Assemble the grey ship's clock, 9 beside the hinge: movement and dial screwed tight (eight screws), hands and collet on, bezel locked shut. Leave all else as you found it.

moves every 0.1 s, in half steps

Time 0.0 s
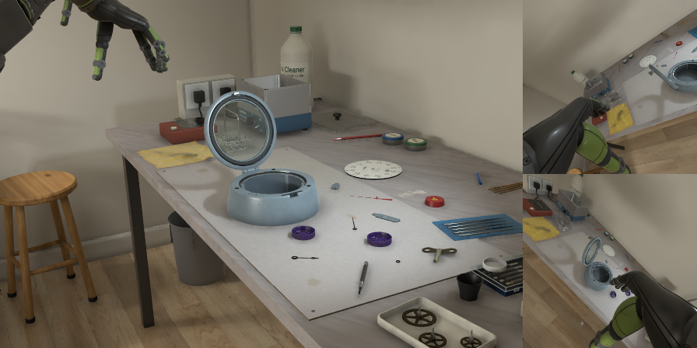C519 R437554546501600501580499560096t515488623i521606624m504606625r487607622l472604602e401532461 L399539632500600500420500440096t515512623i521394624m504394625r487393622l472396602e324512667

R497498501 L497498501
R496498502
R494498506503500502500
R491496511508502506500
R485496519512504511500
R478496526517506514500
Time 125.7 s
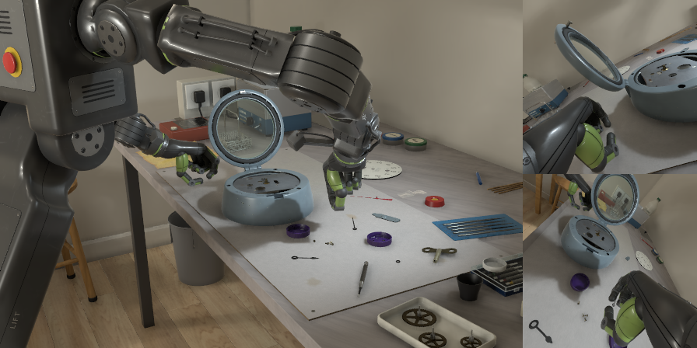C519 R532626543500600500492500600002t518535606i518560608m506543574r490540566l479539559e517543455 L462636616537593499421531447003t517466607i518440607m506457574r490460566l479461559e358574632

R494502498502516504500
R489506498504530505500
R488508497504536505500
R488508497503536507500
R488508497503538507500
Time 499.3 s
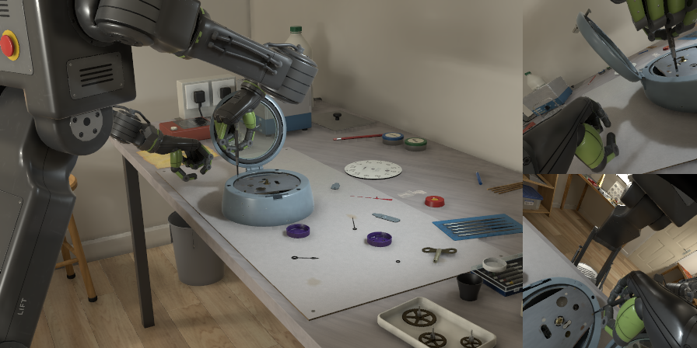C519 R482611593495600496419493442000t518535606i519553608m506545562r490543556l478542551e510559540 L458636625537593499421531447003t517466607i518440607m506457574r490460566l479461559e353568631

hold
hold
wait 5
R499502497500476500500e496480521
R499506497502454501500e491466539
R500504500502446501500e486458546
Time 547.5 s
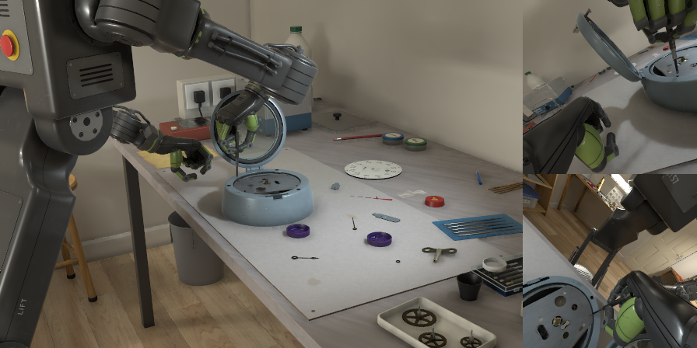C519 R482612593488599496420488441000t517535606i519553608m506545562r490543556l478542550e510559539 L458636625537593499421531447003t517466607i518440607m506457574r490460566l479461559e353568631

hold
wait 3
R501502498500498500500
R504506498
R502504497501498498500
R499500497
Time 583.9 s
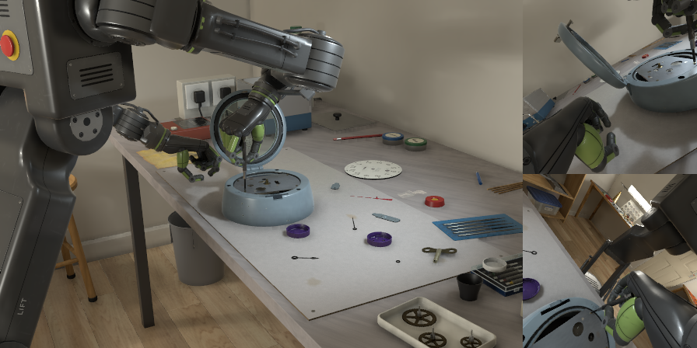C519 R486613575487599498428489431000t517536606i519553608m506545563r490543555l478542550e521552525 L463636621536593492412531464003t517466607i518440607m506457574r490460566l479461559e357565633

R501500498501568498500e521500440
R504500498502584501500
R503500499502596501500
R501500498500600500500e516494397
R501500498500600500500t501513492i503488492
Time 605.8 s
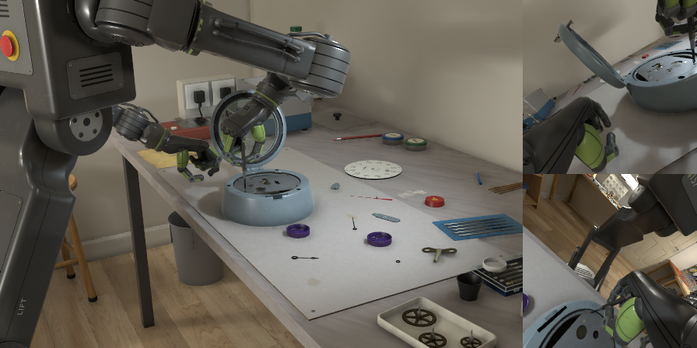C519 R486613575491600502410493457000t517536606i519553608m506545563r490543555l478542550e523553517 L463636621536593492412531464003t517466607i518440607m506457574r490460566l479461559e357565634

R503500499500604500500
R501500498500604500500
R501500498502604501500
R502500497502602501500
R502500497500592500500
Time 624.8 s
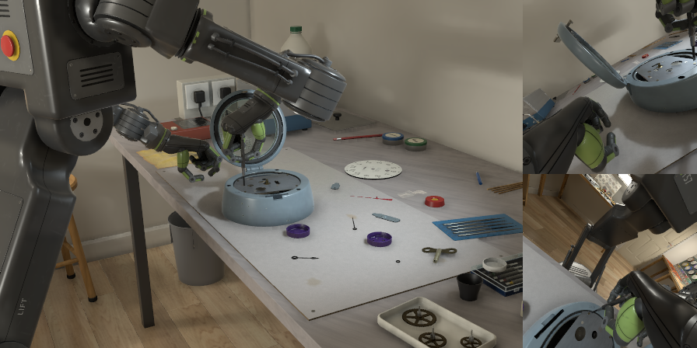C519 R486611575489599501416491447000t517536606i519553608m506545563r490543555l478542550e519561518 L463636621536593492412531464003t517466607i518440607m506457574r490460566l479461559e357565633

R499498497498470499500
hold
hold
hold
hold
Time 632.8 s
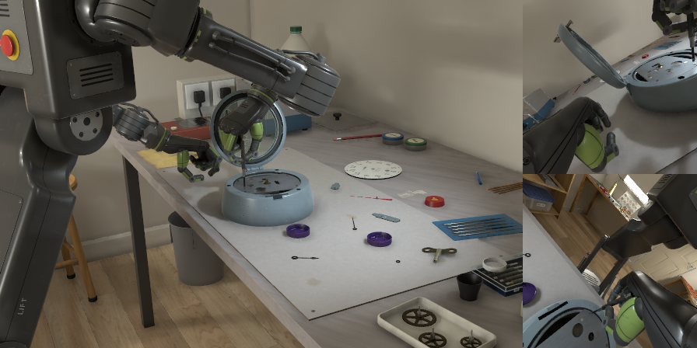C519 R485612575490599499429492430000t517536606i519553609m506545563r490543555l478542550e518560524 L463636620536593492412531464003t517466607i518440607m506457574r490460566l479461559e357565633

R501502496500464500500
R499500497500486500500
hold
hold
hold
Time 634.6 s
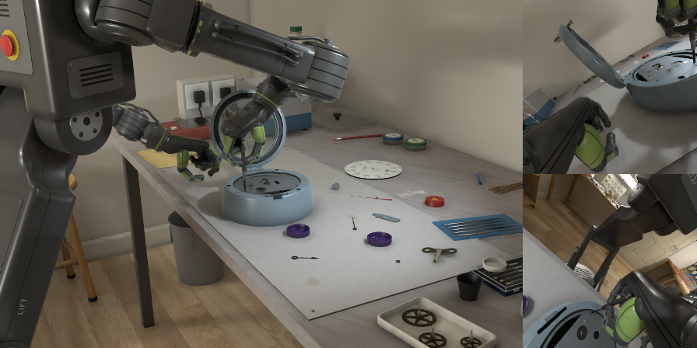C519 R486613575490600502410492458000t517536606i519553609m506545563r490543555l478542550e523555516 L463636621536593492412531464003t517466607i518440607m506457574r490460566l479461559e357565633

R502498501500602500500
R503498499500604500500
R501498498500602500500
R501498498502600501500
R501498498502592501500
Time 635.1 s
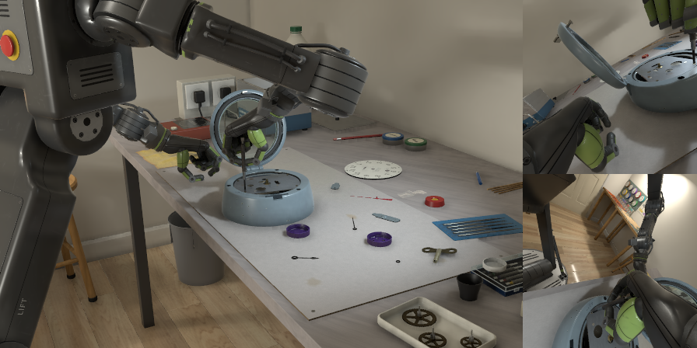C519 R487613576496600509413492549000t517536606i519553609m506545563r490543555l478542550e525554490 L463636620536593492412531464003t517466607i518440607m506457574r490460566l479461559e357565633

R501498498500582500500
R498498499500576500500e485514454
R496498499500576500500e468548455
R497498498500576500500e456570461
R499500497501582498500
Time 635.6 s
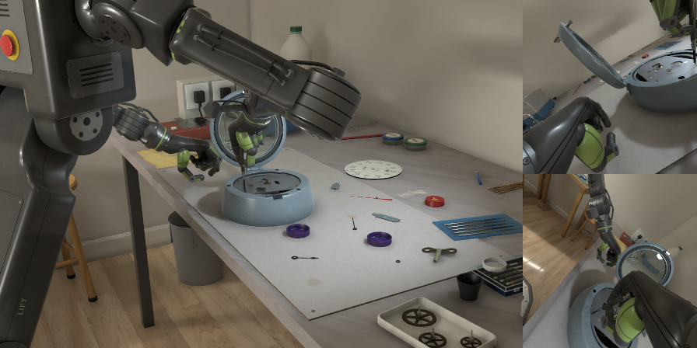C519 R487613576502600509468492595000t517536606i519553609m506545563r490543555l478542550e519561477 L463636620536593492412531464003t517466607i518440607m506457574r490460566l479461559e358565633

R499500497501592498500
R500500500500600500500
R500500500498602499500
R499502497498604499500
R498502496498604499500
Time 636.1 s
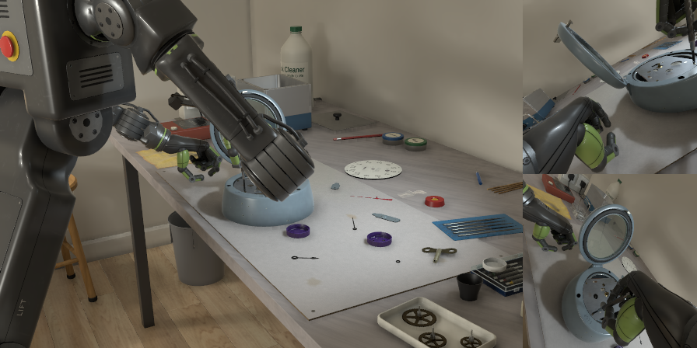C519 R488613575509599505555491583000t517536606i519553609m506545563r490543555l478542550e501585484 L463636620536593492412531464003t517466607i518440607m506457574r490460566l479461559e358565634

R496502495498582499500
R495502497497540498500
hold
hold
hold
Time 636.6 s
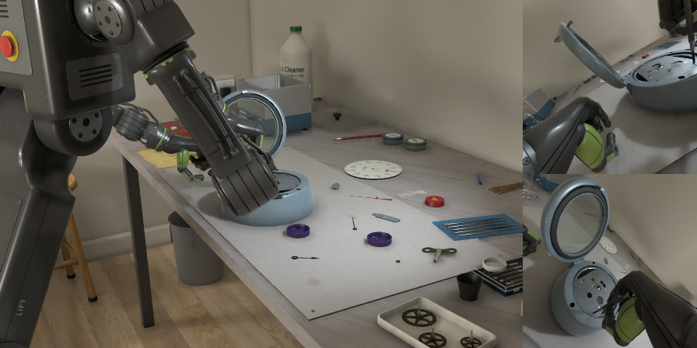C519 R488613575511599501582491557000t517536606i519553609m506545563r490543555l478542550e490593493 L463636621536593492412531464003t517466607i518440607m506457574r490460566l479461559e358565634

R498494496500500500500
R498490496502492501500
R501490498502454501500
R503492499500414500500
R501494498500396500500e597404423
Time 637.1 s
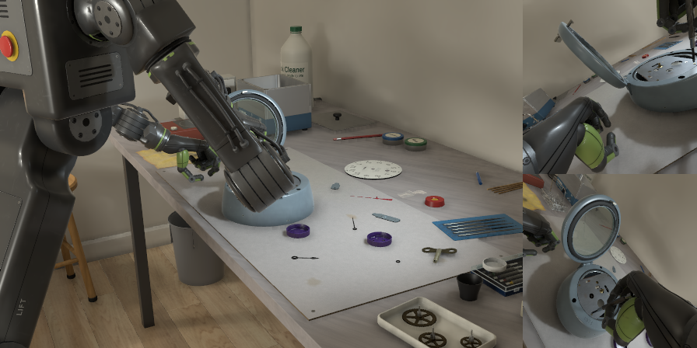C519 R488612575510599504559491580000t517536606i519553609m506545563r490543555l478542550e499586485 L463636621536593492412531464003t517466607i518440607m506457574r490460566l479461559e358565634

R498494499501392503500
R497496501501398503500
R499496502502406501500
R499496502502412501500
R499494502503418502500e548426522
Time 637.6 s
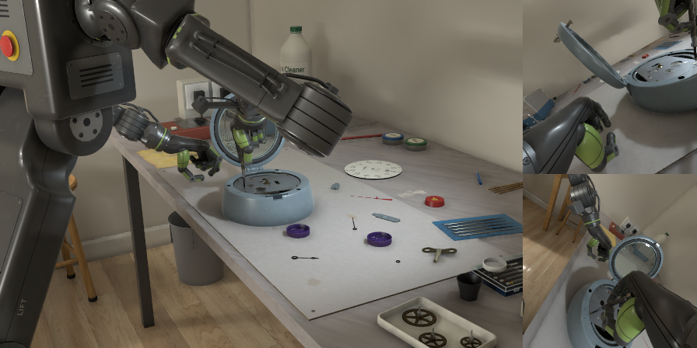C519 R488612575503600509472492596000t517536606i519553609m506545563r490543555l478542550e518562477 L463636620536593492412531464003t517466607i518440607m506457574r490460566l479461559e358565634

R499494502502422501500t503512494i503487491e542436538
R502496501502422501500
R496498502501420503500
R493496500501418503500
R493496500502408501500
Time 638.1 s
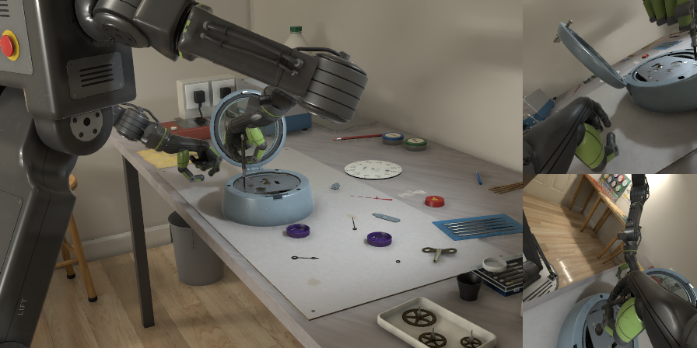C519 R487611576495599509415491552000t517536606i519552609m506545563r490543555l478542550e524555489 L463636620536593492412531464003t517466607i518440607m506457574r490460566l479461559e358565633

R494498501500398500500
R493498500500392500500
R494498498501390498500e488498612
R495500497501392498500
R497498498499402497500
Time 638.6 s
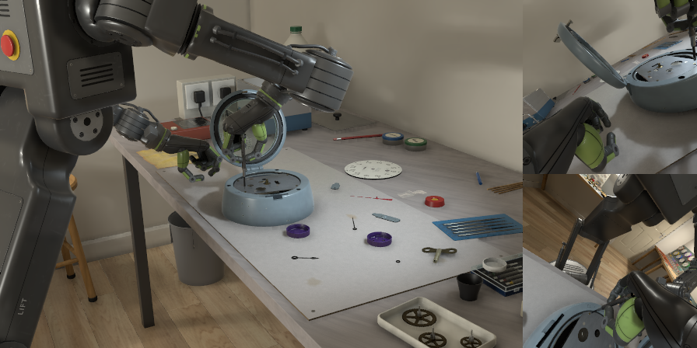C519 R486612575489599502410491457000t518536606i519552609m506545563r490543555l478542550e522557516 L463636621536593492412531464003t517466607i518440607m506457574r490460566l479461559e358565633

R497498498498440499500
hold
hold
hold
hold
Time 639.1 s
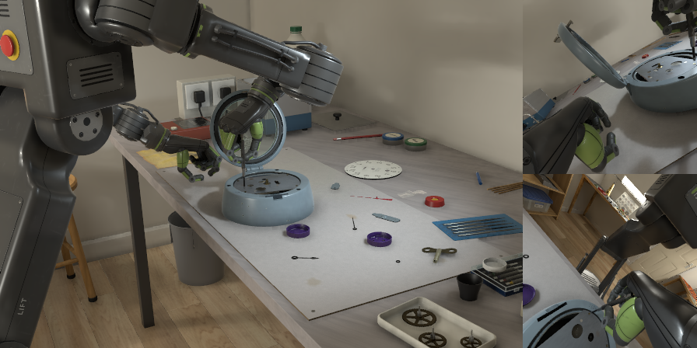C519 R485611575489599498424491435000t518536606i519552609m506545563r490543555l478542550e519557524 L463636620536593492412531464003t517466607i518440607m506457574r490460566l479461559e357565633

hold
hold
hold
R499504497501498498500
R501506498
R501504498
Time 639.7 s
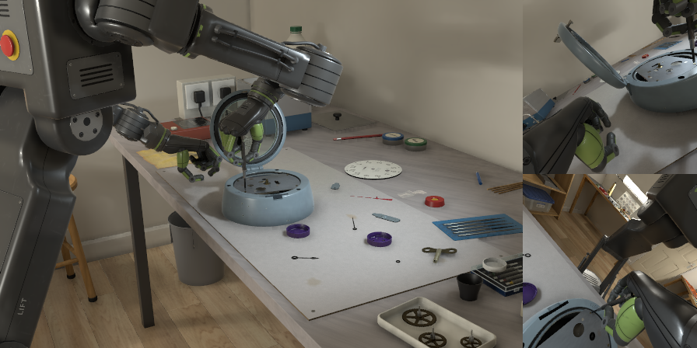C519 R486613575490600498425491435000t518536606i519552609m506545563r490543555l478542550e519557524 L463636621536593492412531464003t517466607i518440607m506457574r490460566l479461559e357565633

hold
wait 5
R497500498
R497502498500502500500
R497502498500508500500
R499502497500520500500
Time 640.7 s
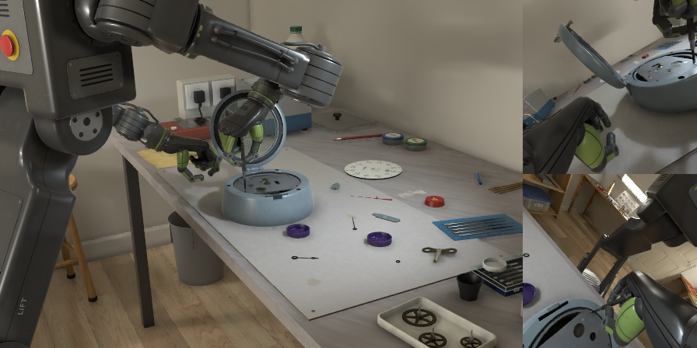C519 R485613575490600498423491437000t518536606i519552609m506545563r490543555l478542550e519557523 L463636621536593492412531464003t517466607i518440607m506457574r490460566l479461559e357565633

R501502498500544500500
R502502501500566500500e516502443
R503502499500582500500
R503500499500592500500
R504500498500598500500
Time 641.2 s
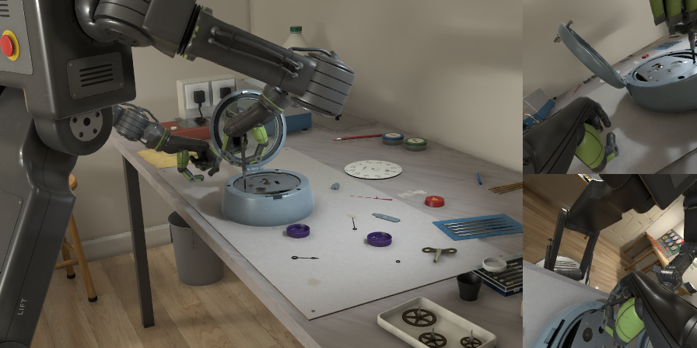C519 R486613576492600504401492493000t518535606i519552609m506545563r490543555l478542550e523558507 L463636621536593492412531464003t517466607i518440607m506457574r490460566l479461559e357565633

R503500499502598501500e508492402
R504500498502598501500
R504500498502596501500
R502500497500590500500
R499500497500584500500e486506445
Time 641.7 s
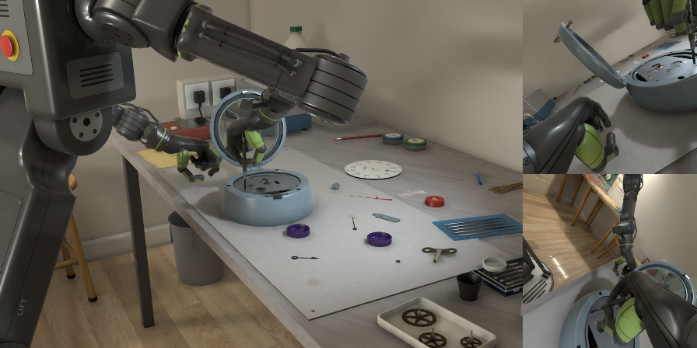C519 R488613576498600509432492572000t518535606i519552608m506545563r490543555l478542550e524555484 L463636620536593492412531464003t517466607i518440607m506457574r490460566l479461559e358565633

R497500498502582501500e467542449
R498500496502582501500e452566456
R499500494500586500500
R501500496501592498500
R499502497501596498500
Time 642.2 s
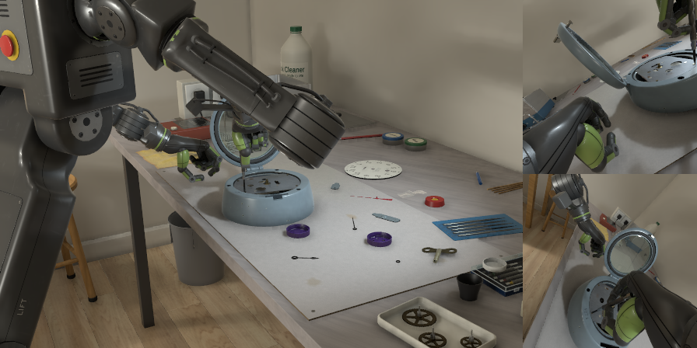C519 R488613575505600509503491600000t518535606i519552608m506545563r490543555l478542550e512570475 L463636620536593492412531464003t517466607i518440607m506457574r490460566l479461559e358565633

R499502497500598500500
R498502496498600499500
R498502496499598497500
R495502497498582499500
R495502497498546499500
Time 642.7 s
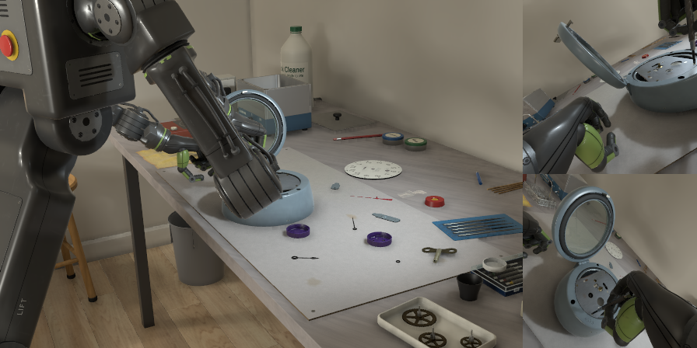C519 R488613574509600503578491562000t518535606i519552608m506545563r490543555l478542550e490593489 L463636621536593492412531464003t517466607i518440607m506457574r490460566l479461559e358565633

hold
hold
R499496497497500498500
R497490501495494497500
R498490503497456498500
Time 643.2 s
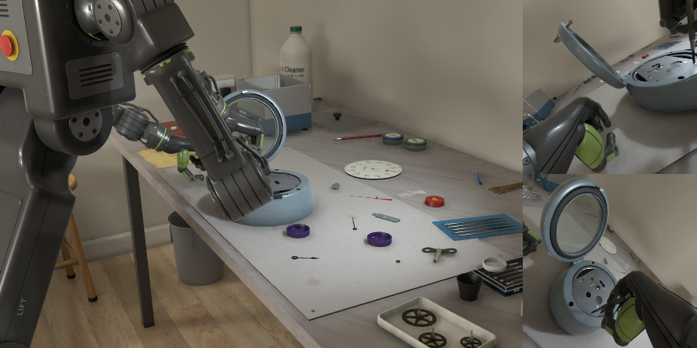C519 R488612574511599501581491558000t518535606i519552608m506545563r490543555l478542550e488594492 L463636620536593492412531464003t517466607i518440607m506457574r490460566l479461559e358565633

R500492500498414499500e586438432
R501492498500396500500e604408420
R501494498502394501500e596396432
R500496500503398502500
R497496501501402503500
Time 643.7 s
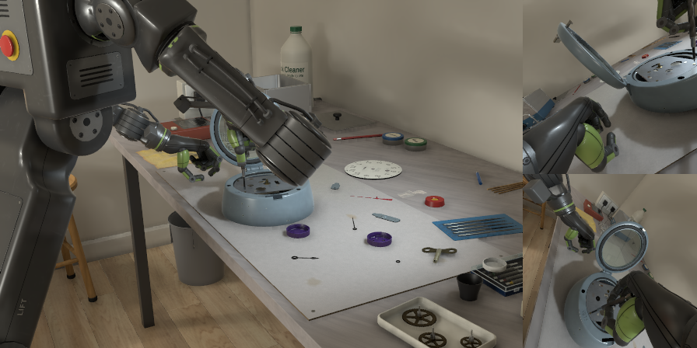C519 R488612575508599508505491600000t518535606i519552608m506545563r490543555l478542550e511572476 L463636620536593492412531464003t517466607i518440607m506457574r490460566l479461559e358565633

R497494501501410503500
R499494502503420502500
R500496500503422502500
R500496500502420501500
R497496501502420501500
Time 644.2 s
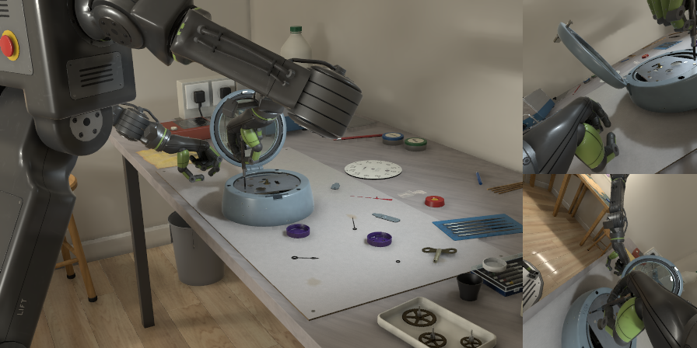C519 R488612576500599511433492574000t518535606i519552608m506545563r490543555l478542550e521558481 L463636620536593492412531464003t517466607i518440607m506457574r490460566l479461559e358565633

R494496501502414501500
R493496500500402500500
R493496500500394500500t501513493
R493498500500392500500
R494500498500394500500e491492614
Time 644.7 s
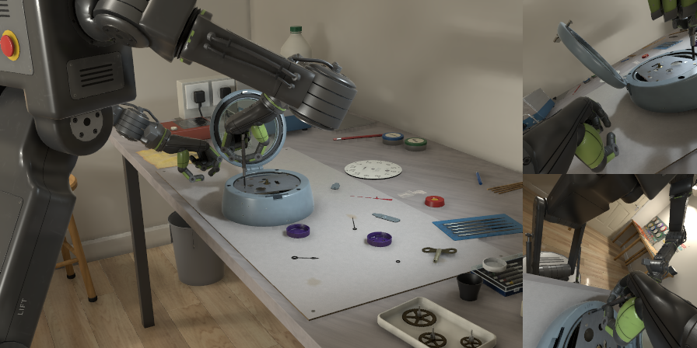C519 R486611576490599507401491493000t517535606i519552608m506545563r490543555l478542550e521561504 L463636621536593492412531464003t517466607i518440607m506457574r490460566l479461559e358565633

R494500498500392500500
R497498498499410497500e484484593
R498498499499450497500
R499498497
hold
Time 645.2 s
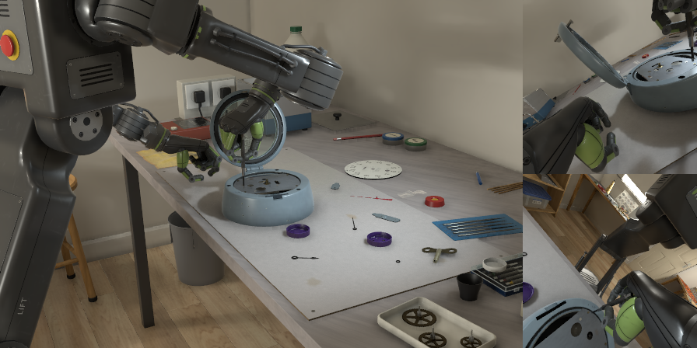C519 R485611576488599500424491436000t517535606i519552608m506545563r490543555l478542550e519558522 L463636621536593492412531464003t517466607i518440607m506457574r490460566l479461559e357565633

hold
hold
hold
hold
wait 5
R501502496500490500500
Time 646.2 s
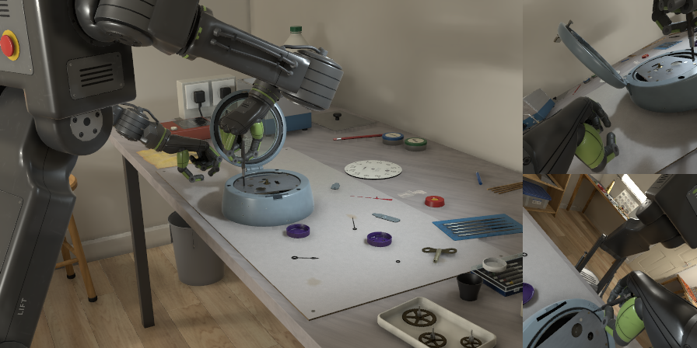C519 R485612575489599500424491436000t517535606i519552608m506545563r490543555l478542550e519558522 L463636621536593492412531464003t517466607i518440607m506457574r490460566l479461559e357565633

R504506493500482500500
hold
R499500497500496500500
hold
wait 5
R498500499
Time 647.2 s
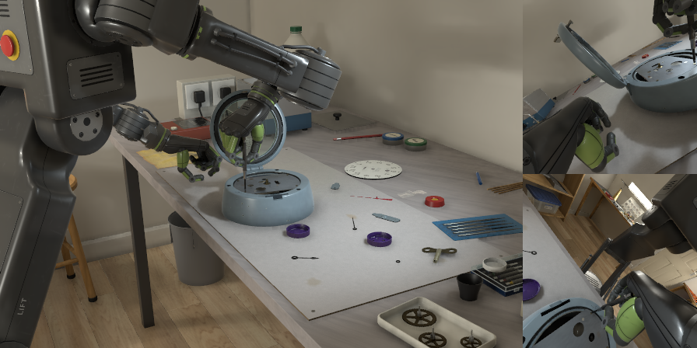C519 R486613575489599499429491430000t517535606i519552608m506545563r490543555l478542550e518559524 L463636621536593492412531464003t517466607i518440607m506457574r490460566l479461559e357565633

hold
R498500499
hold
hold
R498498496
hold
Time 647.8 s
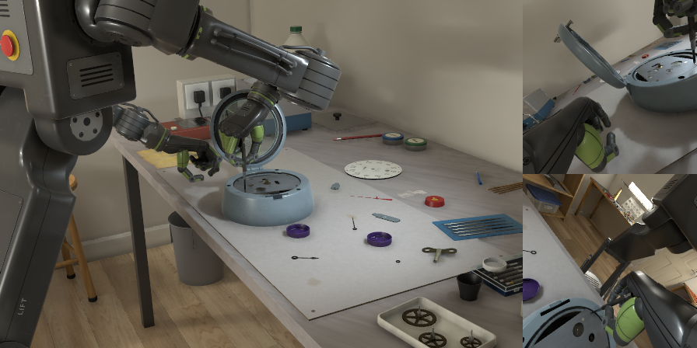C519 R486613574489599499429491430000t517535606i519552609m506545563r490543555l478542550e518559524 L463636621536593492412531464003t517466607i518440607m506457574r490460566l479461559e357565633

R499500497
hold
R500502500
hold
hold
R499504497
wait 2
R499502497
hold
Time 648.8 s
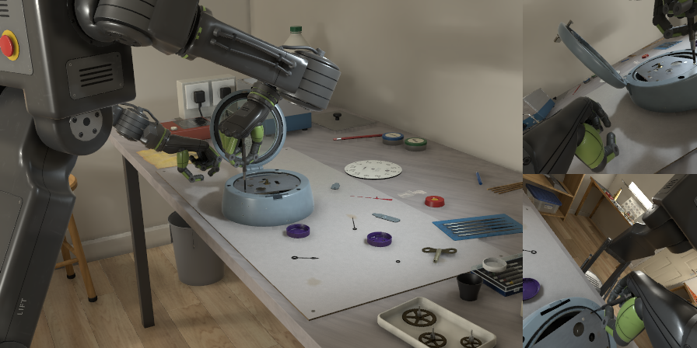C519 R486613575489599499429491430000t517535606i519552608m506545563r490543555l478542550e518559524 L463636621536593492412531464003t517466607i518440607m506457574r490460566l479461559e358565633

hold
hold
hold
hold
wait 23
R499502497500528500500
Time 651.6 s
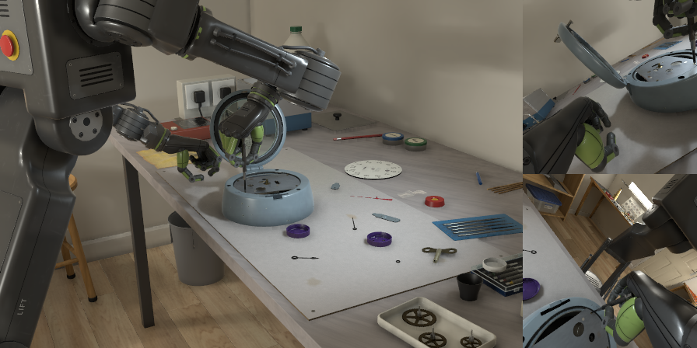C519 R486613575489599499428491432000t517535606i519552608m506545563r490543555l478542550e518559524 L463636621536593492412531464003t517466607i518440607m506457574r490460566l479461559e358565633

R501500498500558500500t502518490i504483487r500500501l500500501
R501500498500570500500t502519488i504482485
R501500498500570500500t503520488
R501500498500570500500e514498432
R501500498500570500500i504481485
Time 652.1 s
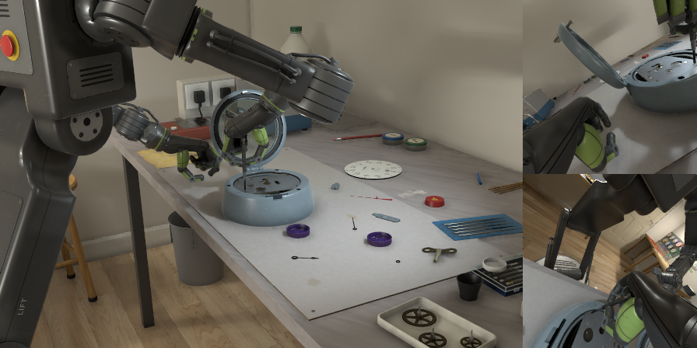C519 R486613575491599506401491488000t517536606i519552608m506545563r490543556l478542551e522560508 L463636620536593492412531464003t517466607i518440607m506457574r490460566l479461559e357565633

R501498498502570501500
R501498498502570501500
R501498498500570500500
R501498498500564500500
R499498497502540501500
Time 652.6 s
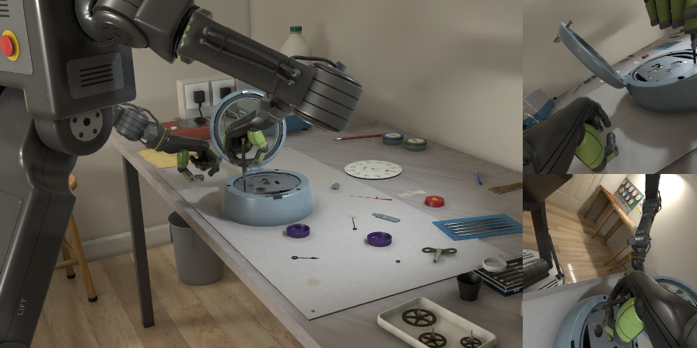C519 R487613575495599511412491547000t517536606i519552609m506545563r490543556l478542551e523559490 L463636620536593492412531464003t517466607i518440607m506457574r490460566l479461559e357565633

hold
hold
hold
R498498499498530499500
R498500499498560499500
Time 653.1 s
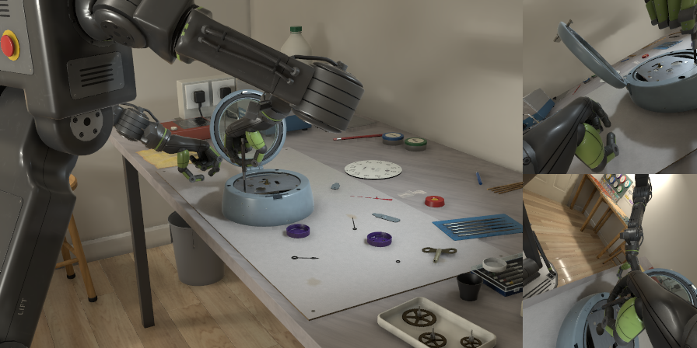C519 R487613576498599511422491562000t517536606i519552609m506545563r490543556l478542551e522558486 L463636621536593492412531464003t517466607i518440607m506457574r490460566l479461559e358565633

R499500497500570500500
R501500496500570500500
R499500497500570500500
R498500499500566500500
R498498499500542500500
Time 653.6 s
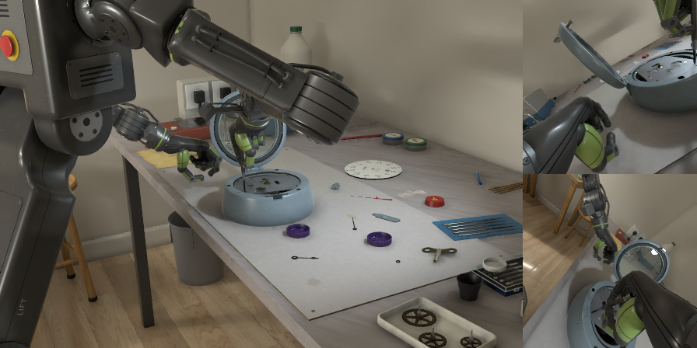C519 R488613575504599511472490596000t517536606i519552608m506545563r490543556l478542551e519560476 L463636620536593492412531464003t517466607i518440607m506457574r490460566l479461559e358565633

hold
Rt503518489i504483487r500500499
Rt502514492i503486490m500500499l500500499
Rt502509495i502490494
hold
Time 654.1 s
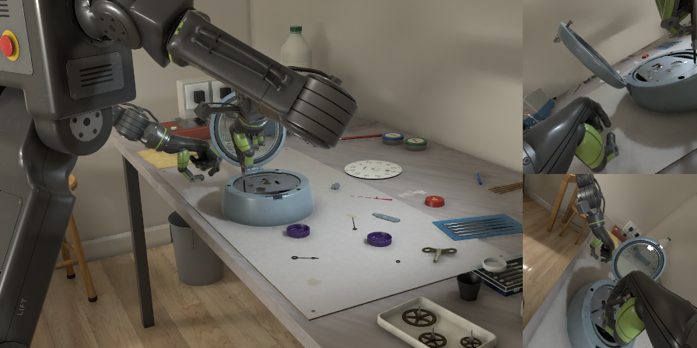C519 R488613575504599511475491596000t517535606i519552608m506545562r490543555l478542550e518561476 L463636620536593492412531464003t517466607i518440607m506457574r490460566l479461559e358565633

Rt502510495
R498500499m500500501
R498502499
hold
Rt502513493i503488492
Rt502515491i503486490
Rt503517490i504484488
R498502499500504500500t503520488i504482486
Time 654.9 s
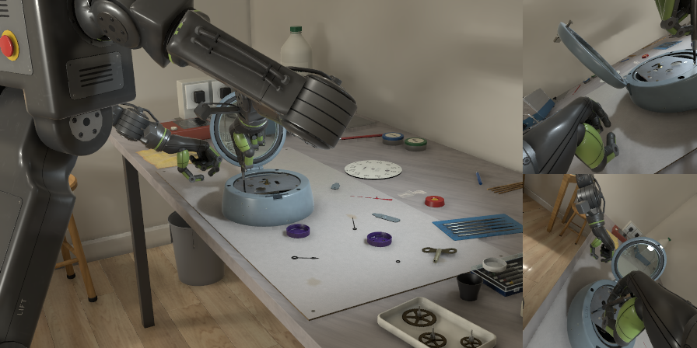C519 R488613575504599511475490596000t517536606i519552608m506545563r490543555l478542550e518561476 L463636620536593492412531464003t517466607i518440607m506457574r490460566l479461559e358565633

R498502499500520500500t504521486i505480484
R499502497498536499500
R499502497500546500500
R499502497500546500500
R499502497500528500500
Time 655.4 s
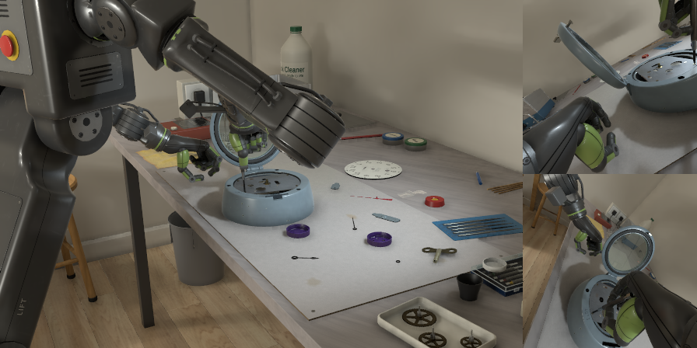C519 R488613575507599509505490599000t517536606i519552608m506545563r490543555l478542550e513569476 L463636620536593492412531464003t517466607i518440607m506457574r490460566l479461559e358565633

hold
hold
R499502497498518499500
R499502497498532499500
R498504499500538500500e476534518
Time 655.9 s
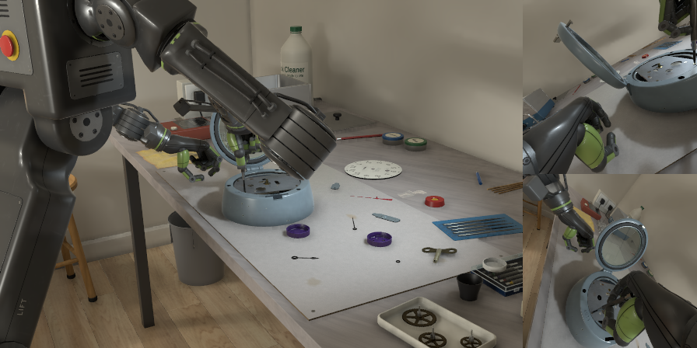C519 R488613575509599508520490597000t517536606i519552608m506545563r490543555l478542550e510573477 L463636620536593492412531464003t517466607i518440607m506457574r490460566l479461559e358565633

R498504499500536500500
R498504496498522499500
hold
hold
R499504497500520500500
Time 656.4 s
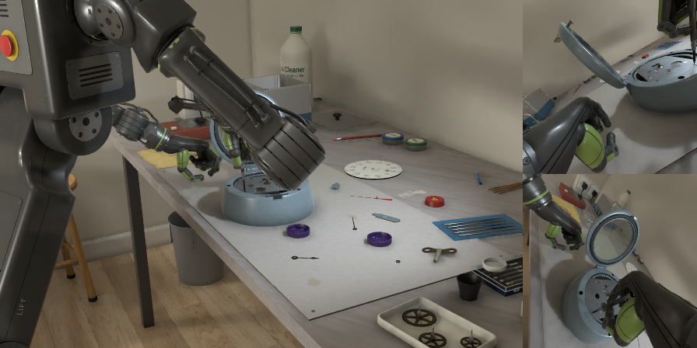C519 R488613575510599507536490593000t516536606i519552608m506545563r490543555l478542550e507577480 L463636621536593492412531464003t517466607i518440607m506457574r490460566l479461559e358565633

R499504497500536500500
R498504496498526499500
R499504497498510499500
hold
R499504497
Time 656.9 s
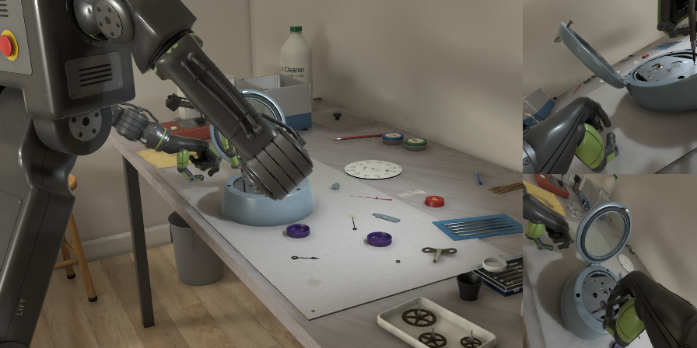C519 R488613575511599505552490585000t516536606i519552608m506545563r490543555l478542550e503582483 L463636621536593492412531464003t517466607i518440607m506457574r490460566l479461559e358565633

hold
hold
R499504497500522500500
R499504497500542500500
R497504498498532499500
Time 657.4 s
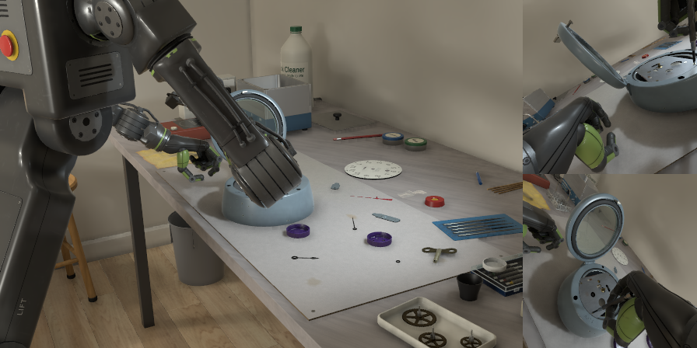C519 R488613575511599503566490574000t516536606i519552608m506545563r490543555l478542550e499586486 L463636620536593492412531464003t517466607i518440607m506457574r490460566l479461559e358565633

hold
hold
hold
R502500497500476500500t505517489i504484488
R501496498500454500500t505513493i503487492
